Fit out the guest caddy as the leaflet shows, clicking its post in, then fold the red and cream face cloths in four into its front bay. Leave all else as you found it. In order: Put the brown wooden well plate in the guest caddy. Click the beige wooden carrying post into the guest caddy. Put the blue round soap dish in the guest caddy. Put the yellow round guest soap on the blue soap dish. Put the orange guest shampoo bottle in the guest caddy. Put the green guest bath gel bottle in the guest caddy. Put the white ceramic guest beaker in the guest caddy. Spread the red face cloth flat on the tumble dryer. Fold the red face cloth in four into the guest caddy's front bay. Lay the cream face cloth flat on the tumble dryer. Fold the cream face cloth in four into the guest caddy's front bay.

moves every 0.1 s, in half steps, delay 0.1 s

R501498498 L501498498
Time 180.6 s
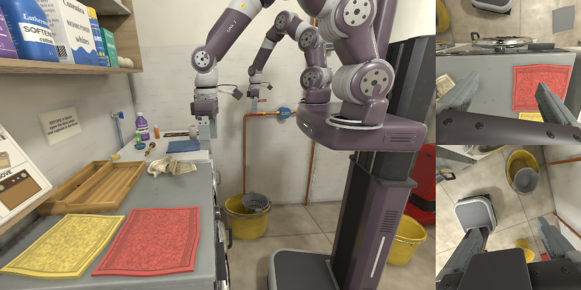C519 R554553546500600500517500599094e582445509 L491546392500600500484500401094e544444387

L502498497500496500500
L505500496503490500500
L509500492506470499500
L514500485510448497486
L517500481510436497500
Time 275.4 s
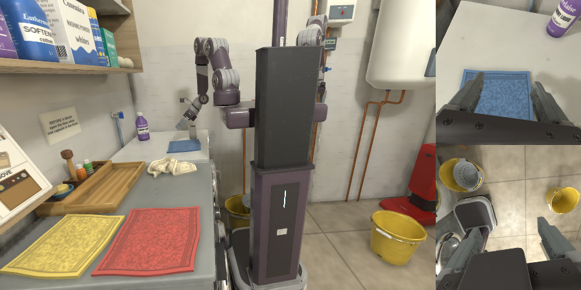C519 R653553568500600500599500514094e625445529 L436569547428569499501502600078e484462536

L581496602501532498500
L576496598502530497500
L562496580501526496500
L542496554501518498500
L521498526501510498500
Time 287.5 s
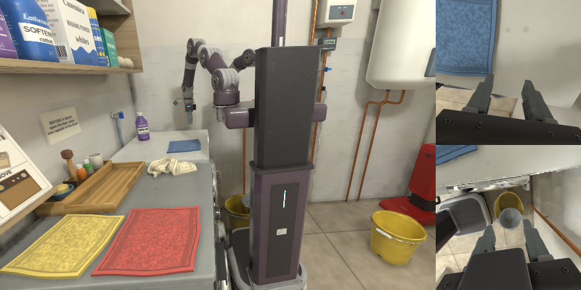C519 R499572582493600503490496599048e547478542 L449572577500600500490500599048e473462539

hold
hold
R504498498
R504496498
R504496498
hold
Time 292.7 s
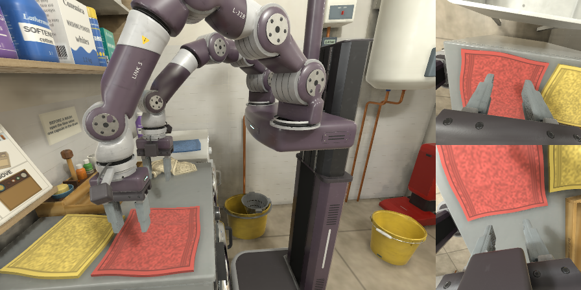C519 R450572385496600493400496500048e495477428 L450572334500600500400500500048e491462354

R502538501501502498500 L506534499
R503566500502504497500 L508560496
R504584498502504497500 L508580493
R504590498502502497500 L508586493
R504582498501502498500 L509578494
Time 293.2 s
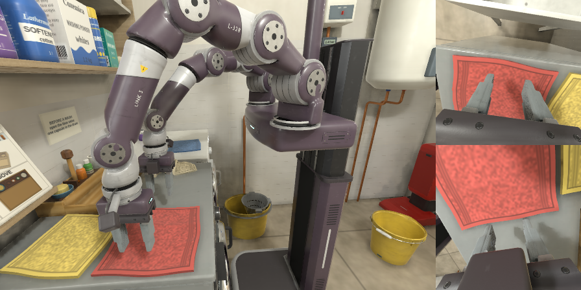C519 R451589384499600496400499502048e492492425 L451589332500600500400500500048e486474350

R504566501 L507560498
R502546501 L506542499
R502530501 L503528502
R503520502 L503520502
R503510502 L502510501
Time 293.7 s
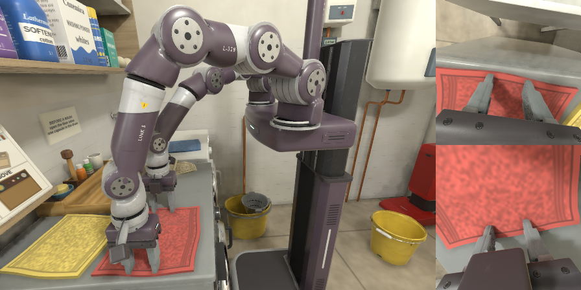C519 R451601384499600496400499503048e492502424 L452600331500600500400500500048e484483348

hold
hold
hold
R503508502501500498490 L502508501501500498490
R503508502501500498490 L502508501501500498490
R503508502500500500490 L502508501500500500490
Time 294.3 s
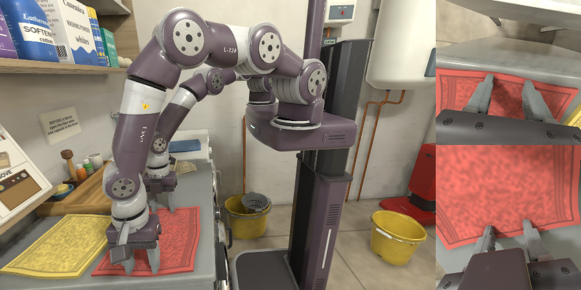C519 R451601384499600496400500503043e491502424 L452600331500600500400500500046e484483348

L503508502500500500490
R503508502500500500497
L505508504498500499503
R502508504500500500490 L505508504498500499490
R502508501498500499490 L505508504501500498490
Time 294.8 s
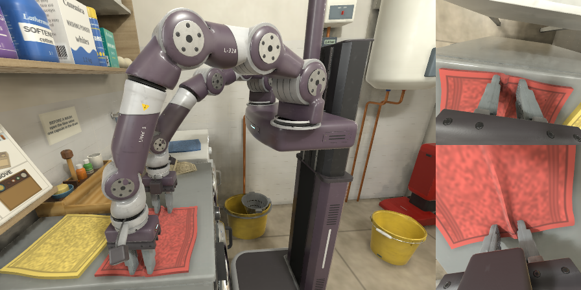C519 R451601384499600496400499503031e492502424 L452600331499600500400499500031e483483348

R502508501498500499490 L505508504501500498490
R503508500500500500490 L504508505501500498490
R503508500501500498494 L504508505500500500490
R503508500501500498494 L504508505500500500494
L504508505501500498494
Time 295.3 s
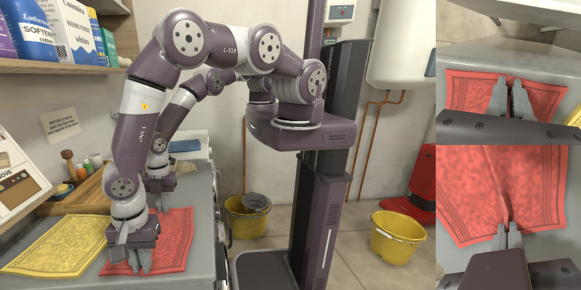C519 R451601383500600495400500503006e491503424 L452600331499600500400499500011e483483349

L504508505501500498495
L505508504
R503508502500500500490
hold
hold
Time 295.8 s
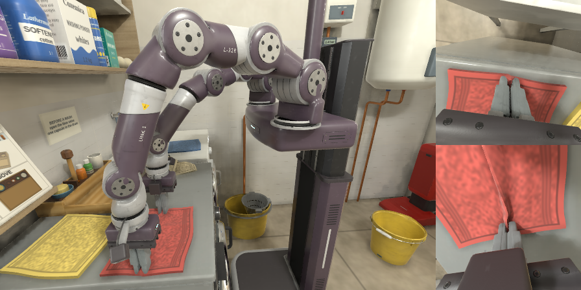C519 R451601383500600496400500503005e491503424 L452600332499600500400499499006e483483349

R502494504 L505492504
R502474504 L505474504
R502446504499500502500 L502446501
R505420504498500503500 L502420501
R506410505498500503500 L504410501
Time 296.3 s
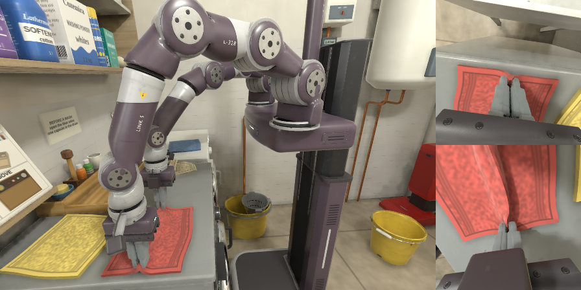C519 R450591383499600494400499503005e493493425 L452590332499600500400499500006e486475350

R504410505 L504410501
R496414505499500502500 L497414500
R489422504499500502500 L488422499
R478448503498500503500 L476448499
R472482504498500503500 L470480500
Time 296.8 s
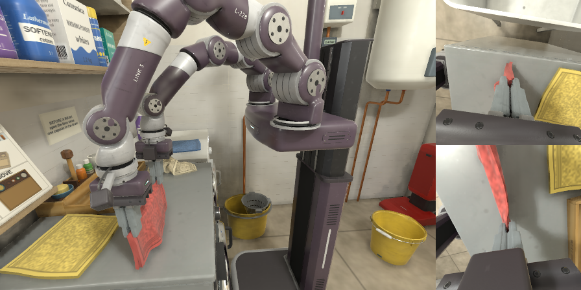C519 R448571384496600492400496503005e494479428 L450571332499600500400499499006e491462353

R491518506 L492516501
R518538503501500498500 L519536502
R546546502504500498500 L546542500
R562544502505500496500 L560540500
R566540503 L564538501
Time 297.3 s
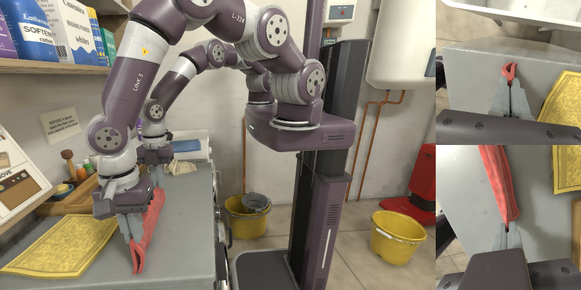C519 R453580383497600494400498503005e496482426 L455579331500600500400500499006e491465351

R565542504502500497500 L564538501
R563540503502500497500 L560536500
R560540503 L560534500
R559536502501500498500 L557534501
R556536502 L556532502
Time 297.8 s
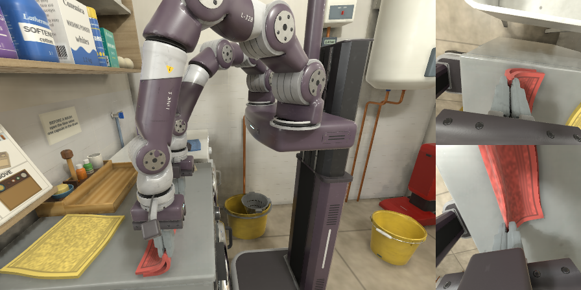C519 R467589384499600495400499503005e500483424 L469588331500600500400500499006e493467347

R554534501 L552530502
R552532502 L550528500
R542526504 L540524500
R530518503500500500510 L527516501500500500506
R518508503500500500508 L516506502
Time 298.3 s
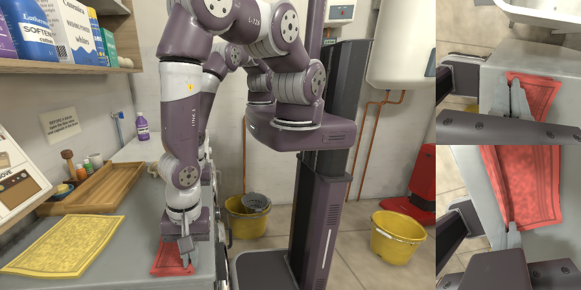C519 R480597383499600495400499503005e505485420 L481597331500600500400500500009e495472342

R508498503501500498520 L506498502498500499514
L502494501
R500492503 L500492503
R502484501 L502480501
R502472501499502502500 L500464500
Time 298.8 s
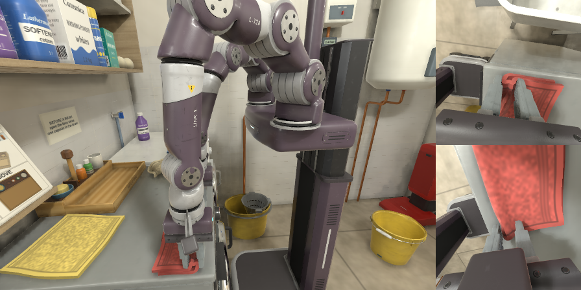C519 R480596384500600496400500503025e506484420 L481595331500600500400500500023e495471342

R501456496497510500500 L494436498500502500500
R500446490498520499507 L482414494500504500500
R499454482498536499500 L462408481500506500500
R499468474497550498513 L441412462500508500525
R497478465495560496500 L431424435500510500500
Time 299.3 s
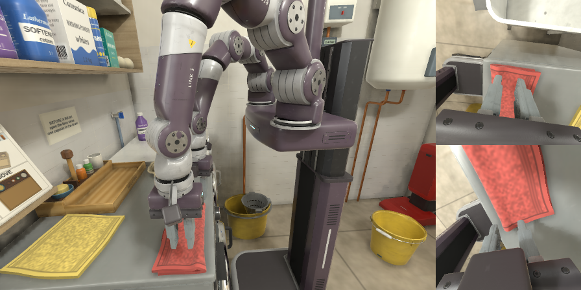C519 R480586380499600494404501527045e508477421 L474575327500600499400500504041e501457347

R495482461495566496504 L435438417501510498500
R494484458495568496500 L453454426501508498500
R497482458495568496500 L469466449500506500500
R498482463495564496500 L487482475
R498482466494560498500 L498492493
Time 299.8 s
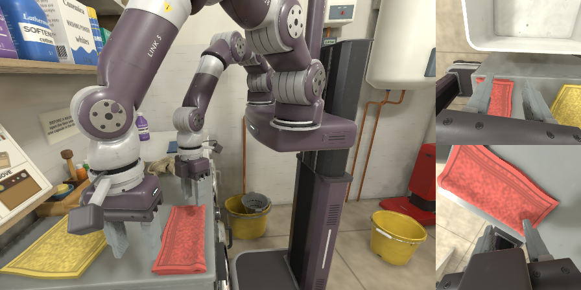C519 R478582369498600491436505577049e509479418 L463564311500600500400500510048e501458343

R497482468494558498500
R495482464494560498500
R496484462495564496500
R496482462494564498500
R498486473496548499500
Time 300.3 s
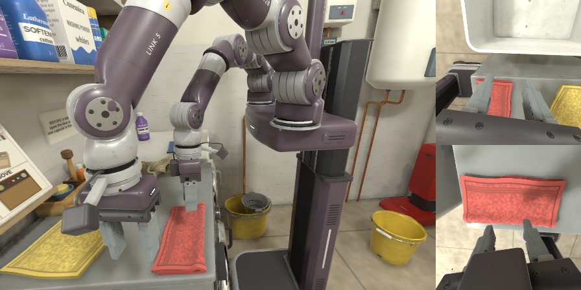C519 R477578359494599489487510599049e510482414 L463564311500600500400500510048e501458343

R499490484497528500500
R500494493498514499500
hold
hold
hold
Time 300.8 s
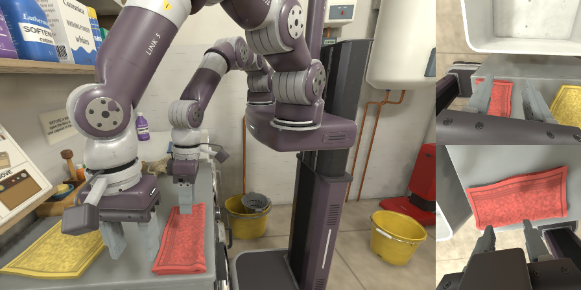C519 R476576356494599489501511599049e510483413 L463564311500600500400500510048e501458343

hold
hold
R503498502 L503498502
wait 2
R503498502
hold
R503500502
R498508503501500506500
R495520504503498512500
R491534506506498522500
